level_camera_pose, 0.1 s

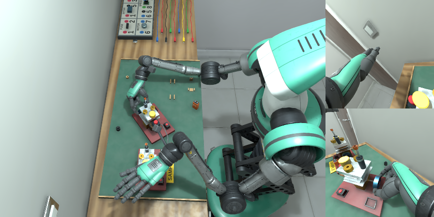R -101 1095 749, 34 78 -53, -85 0 -53, 24, tips 15 20 124, 15 72 125, 6 45 63, -10 43 56, -22 42 51. L -91 976 349, -36 88 -29, 69 47 56, 29, tips 55 -104 74, 26 -143 97, 4 -153 102, -18 -145 97, -40 -122 85. Base. Camera 1157, 0 82 57, 100 0 0
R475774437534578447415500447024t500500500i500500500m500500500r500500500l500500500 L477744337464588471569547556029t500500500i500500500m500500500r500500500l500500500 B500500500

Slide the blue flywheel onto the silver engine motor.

R476774436534578447415500447008t502524494i503477494l501500500
